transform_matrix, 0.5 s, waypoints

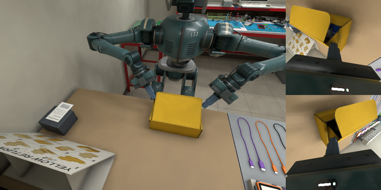R 444 -90 132, 32 57 -76, -23 82 52, 0. L 441 155 129, 33 -57 -76, 21 82 -52, 0. Base. Camera 901 -9 606, -68 -20 -71, -26 97 -2
right matrix: -0.920 -0.232 0.317 0.444 -0.014 0.825 0.565 -0.090 -0.392 0.515 -0.762 0.132; gripper: 0.000
left matrix: -0.921 0.212 0.328 0.441 -0.011 0.825 -0.565 0.155 -0.390 -0.524 -0.757 0.129; gripper: 0.000
base: 0.000 0.000 0.000

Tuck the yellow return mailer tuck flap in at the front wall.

right matrix: -0.965 -0.117 0.235 0.429 0.016 0.867 0.499 -0.118 -0.262 0.485 -0.834 0.168
left matrix: -0.985 0.088 0.150 0.462 -0.006 0.846 -0.533 0.184 -0.174 -0.526 -0.833 0.162
